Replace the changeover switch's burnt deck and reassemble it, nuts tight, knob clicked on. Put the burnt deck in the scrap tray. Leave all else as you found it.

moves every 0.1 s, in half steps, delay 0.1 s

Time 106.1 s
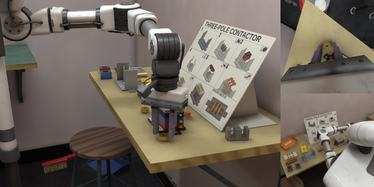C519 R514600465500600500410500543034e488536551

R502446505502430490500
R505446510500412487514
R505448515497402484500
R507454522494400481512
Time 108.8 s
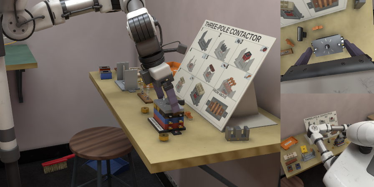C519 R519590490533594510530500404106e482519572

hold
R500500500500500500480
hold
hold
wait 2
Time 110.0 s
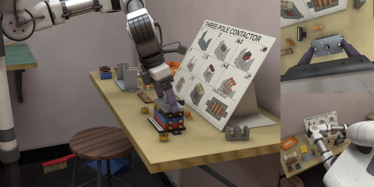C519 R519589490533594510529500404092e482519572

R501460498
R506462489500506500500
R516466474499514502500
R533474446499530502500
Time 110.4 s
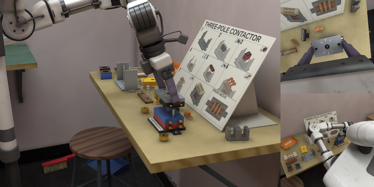C519 R519582489532594511528501404092e481516571

R554476413494548498500
R572494382484564492500
R496514499501496503490 B500500500
R470522506495480502490 B500500499
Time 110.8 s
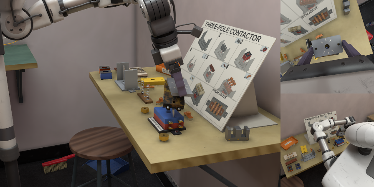C519 R526575486531594514509512401093e483514564

R460522504494480504490
hold
hold
R501506492
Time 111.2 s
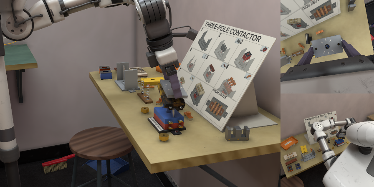C519 R522577488528594517518512402092e482513564

R500506494494500500500
R500504496
R499504497
R498502499
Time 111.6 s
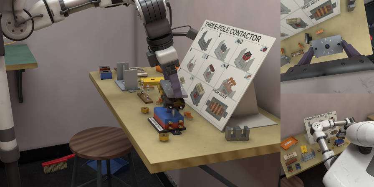C519 R522577488528595515518511402092e482514566

R500498500
R500492500
R499486502
R499484502
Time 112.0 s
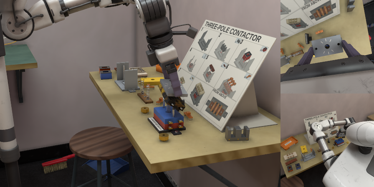C519 R522576488528595514518510402092e482513567

R499484502
R499486502
R499490502
hold
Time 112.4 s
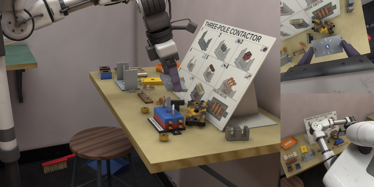C519 R522573488528595514518510402092e481512567

hold
hold
hold
R507502488498506499500
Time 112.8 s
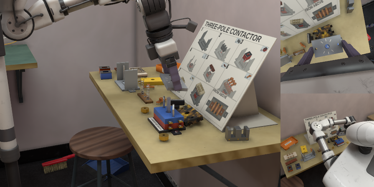C519 R522572488528595514518510402092e481511567

R517504472497510501500
R526506452496518500500
R534510438492528499500
R541520426488540498500
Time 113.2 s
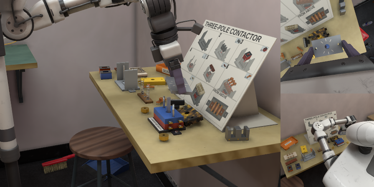C519 R526573481529595509508507401092e482513564

R542534422487546495500
R536554432486548493500
R525572450486546491500
R516582470488542491500
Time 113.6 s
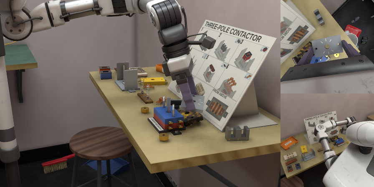C519 R533582467532594491476499403092e485521558

R507582481491534490500
R504574491492522493500
R500560496495512496500
R500542500
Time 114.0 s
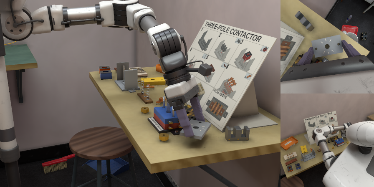C519 R535598463534592479456495410092e487532561

R500526500
R500518500
R500512500
R500508500
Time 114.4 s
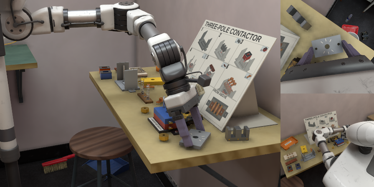C519 R535604463534591478455495411092e487536561

hold
hold
R500500500500500500500
hold
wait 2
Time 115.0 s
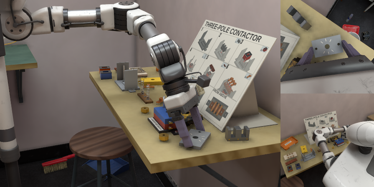C519 R535604463535591479455496411092e487536561

R500500500499500502510
R500500500500500500509
hold
hold
hold
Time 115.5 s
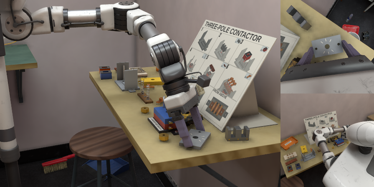C519 R535604463535591479455496411093e487536561

R502502501
R502496501499500502500
R502486501
R499472502500504500500
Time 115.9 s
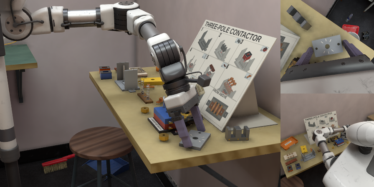C519 R535603463534592479455496411101e487536561

R497456501503510499500
R499446504511524500500
R499436508522550498500
R499434515529572496500
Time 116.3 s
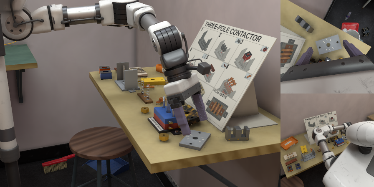C519 R535594464532592479444501417101e486531561

R497436525531584497500
R497446535533590497500
R498458546532594499500
R497470552530594500500
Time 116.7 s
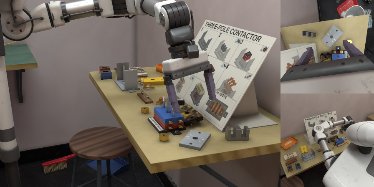C519 R534582468524596483411515458101e485523562

R499482559525594501500
R498492561523596502500
R497500565522596504500
R497508565519596505503
